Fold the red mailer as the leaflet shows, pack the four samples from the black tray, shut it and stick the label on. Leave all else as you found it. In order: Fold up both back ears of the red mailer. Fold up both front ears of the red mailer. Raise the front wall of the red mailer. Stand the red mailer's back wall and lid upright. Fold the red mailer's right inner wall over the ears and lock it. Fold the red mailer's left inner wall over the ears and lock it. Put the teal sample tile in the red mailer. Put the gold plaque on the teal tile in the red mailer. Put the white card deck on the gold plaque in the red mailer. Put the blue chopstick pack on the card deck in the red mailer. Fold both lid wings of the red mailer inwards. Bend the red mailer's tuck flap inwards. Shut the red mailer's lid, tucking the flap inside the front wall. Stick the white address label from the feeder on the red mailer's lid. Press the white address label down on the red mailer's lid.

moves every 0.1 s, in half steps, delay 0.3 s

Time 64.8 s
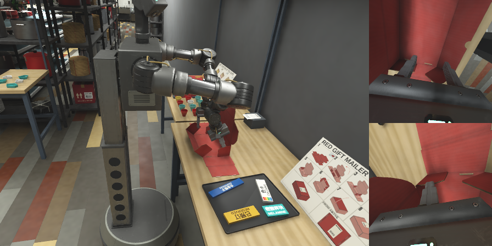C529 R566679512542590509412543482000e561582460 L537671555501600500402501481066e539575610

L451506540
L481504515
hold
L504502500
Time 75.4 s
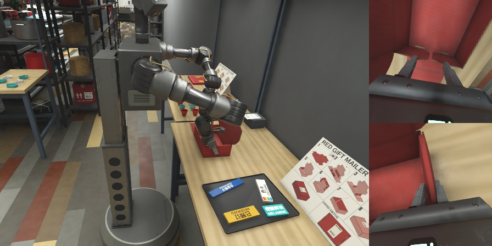C529 R556691513544589511519503402023e556600458 L546679572504600501402504481065e534578623

R502502490492498502490
R502500492494498502491
R502498496494498502493
R502496498496500500495
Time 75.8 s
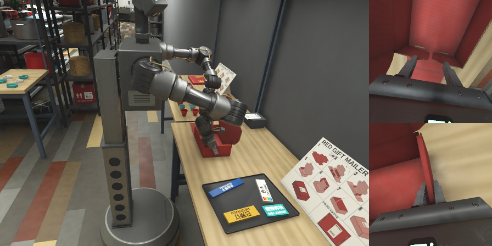C529 R556690511544589510519502402014e557599457 L546679572504600501402504481065e534578623

R502496500498500500495
R502498500498498500495
R502498500500498502500
hold
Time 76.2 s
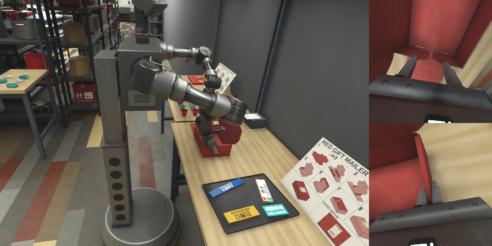C529 R556690511544589508518500402009e557599459 L546679572504600501402504481065e534578623

hold
R502510500502498502508
R502520500
R502526500
R502532500498500502508
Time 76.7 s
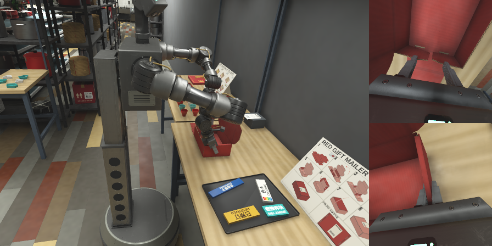C529 R556690511544589508519500402009e557599459 L546679572504600501402504481065e534578623

R502538500
R502536500
R504534500
R506536500
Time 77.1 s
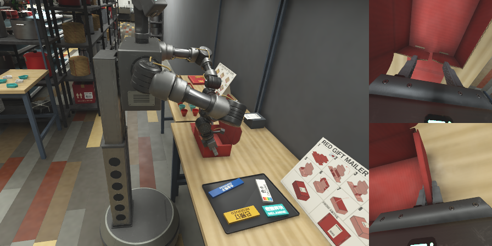C529 R556693511543590508519500402010e556601458 L546679572504600501402504481065e534578623

R506536500
R508534500502498490500
hold
hold
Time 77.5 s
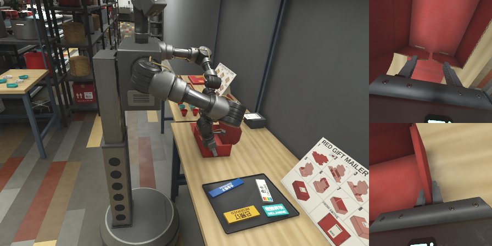C529 R555694511539592507518500402010e556601457 L546679572504600501402504481064e534578623

R508520500 L483486519502518504460
R508510500502500488500 L468454543502540504460
R508508500 L463458573504568504460
L457486597506592508460
L456512609508604510460e455486572
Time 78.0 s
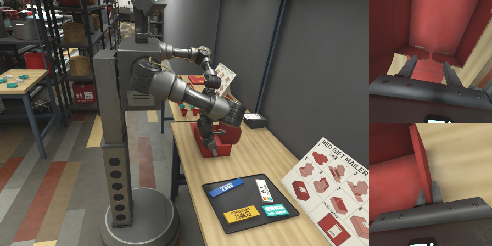C529 R555694511539592508519500402010e556601457 L544677575503600501401503488066e533575627

L460522613506608510465e449490572
R508512500 L462534607506608510500e443516572
L466548599506604508500e444536562
Re500506506 L471574583506596508500e450560546
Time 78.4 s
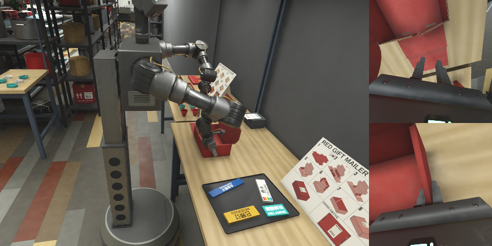C529 R555694511541591508519500402010e556602457 L536674594499600504414497550014e524570642

L482588561506582506500e465568525
L493578532504550504500
L500556510
L502536500500504500500
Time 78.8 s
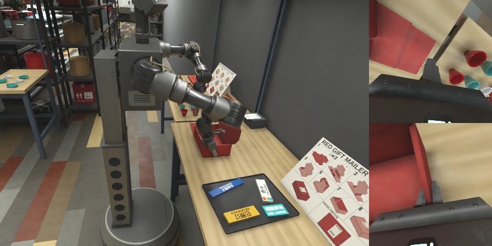C529 R555694511541591508519500402010e556601458 L529686613498600509467491594000e514581652

L502526498
L502514494
L504506490
L504502488
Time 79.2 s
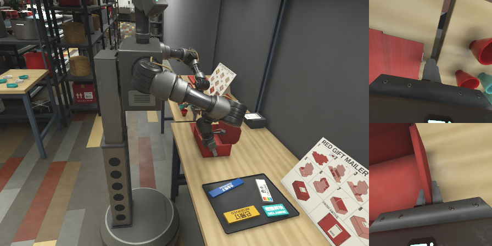C529 R555694511541591508519500402010e556601458 L528696616498599510482489598000e513587651

L504502488
L504502490
L504502492
L502502494
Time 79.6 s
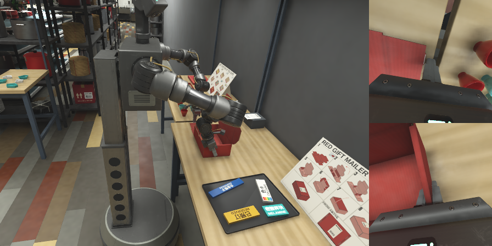C529 R555694511541591508519500402010e556601458 L528697614498599510482490598000e515588650

hold
hold
L500498494
L498494492
